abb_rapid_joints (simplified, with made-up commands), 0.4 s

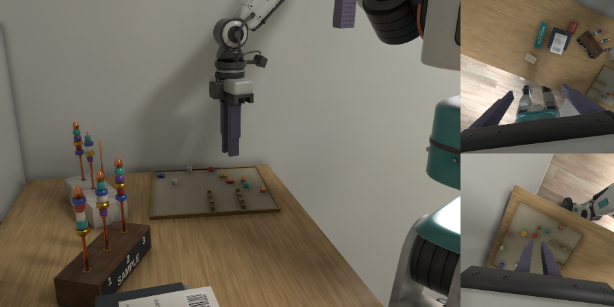R joints 42 133 -87 118 -73 47 -7, 119 -579 95, 0 0 -100, 25 97 0, 21. L joints 130 2 -92 77 -50 98 -103, 369 -51 404, 0 0 -100, 0 -100 0, 128. Torso joints 383. Base. Camera 770 158 416, -63 -71 -32, -75 66 0
T_ROB_R: MoveAbsJ [41.9,133.3,-87.0,117.9,-72.8,46.7,-7.1], v10, fine, tool0;
T_ROB_R: g_MoveTo 21.1;
T_ROB_L: MoveAbsJ [130.3,2.2,-92.3,77.0,-50.4,98.0,-103.1], v10, fine, tool0;
T_ROB_L: g_MoveTo 128.0;
Set_torso [382.7];
Set_base [0.0,0.0,0.0];

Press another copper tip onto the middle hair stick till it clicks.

T_ROB_R: MoveAbsJ [39.6,131.4,-96.8,119.2,-76.7,35.4,5.9], v150, fine, tool0;
T_ROB_L: MoveAbsJ [130.3,2.3,-92.3,77.1,-50.4,98.0,-103.0], v10, fine, tool0;
